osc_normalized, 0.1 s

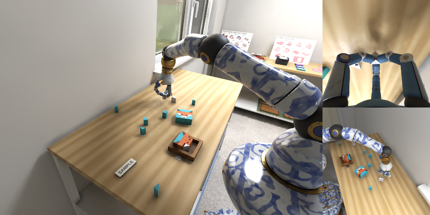R 645 -294 38, 9 -6 -99, 87 -48 11, 9, tips 0 -14 132, 10 5 133, -10 6 132. Base. Camera 247 479 489, 40 -75 -52, -87 -50 5

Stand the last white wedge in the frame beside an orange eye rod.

[-0.063, 0.068, -0.004, 0.004, 0.004, -0.144, 1.00, 0.000, 0.000, 0.000, 0.000, 0.000, 0.000, 0.000, 0.000, 0.000, 0.000, 0.000, 0.000]
